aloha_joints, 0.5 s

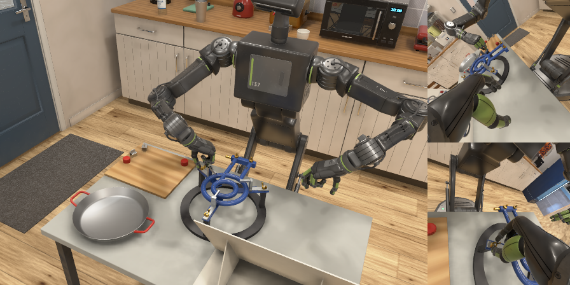R joints 54 33 -55 89 97 -100 -84, 409 -123 119, 1 0 -100, -70 71 -1, 5, tips 15 33 125, 16 60 125, 6 44 74, -10 40 66, -22 39 60. L joints 64 72 -69 100 117 -74 -68, 396 299 165, -4 -1 -100, -1 100 -1, 66, tips 15 -6 124, 23 -87 125, 6 -87 125, -10 -40 66, -22 -39 60. Torso joints 416. Base. Camera 1416 357 967, -76 -33 -56, -42 91 3
[1.121, 1.261, -1.197, 1.740, 2.049, -1.300, -1.190, 0.69, 0.015, -0.006, 0.124, 0.023, -0.087, 0.125, 0.006, -0.087, 0.125, -0.010, -0.040, 0.066, -0.022, -0.039, 0.060, 0.949, 0.569, -0.953, 1.561, 1.692, -1.737, -1.458, 0.05, 0.015, 0.033, 0.125, 0.016, 0.060, 0.125, 0.006, 0.044, 0.074, -0.010, 0.040, 0.066, -0.022, 0.039, 0.060, 0.416, 0.000, 0.000, 0.000]

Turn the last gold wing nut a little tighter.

[1.121, 1.262, -1.197, 1.740, 2.049, -1.300, -1.190, 0.69, 0.015, -0.006, 0.124, 0.024, -0.088, 0.126, 0.006, -0.088, 0.125, -0.010, -0.040, 0.065, -0.021, -0.039, 0.059, 0.852, 0.672, -0.877, 1.711, 1.632, -1.529, -1.126, 0.05, 0.015, 0.033, 0.125, 0.016, 0.060, 0.125, 0.006, 0.044, 0.074, -0.010, 0.040, 0.066, -0.021, 0.039, 0.060, 0.416, 0.000, 0.000, 0.000]
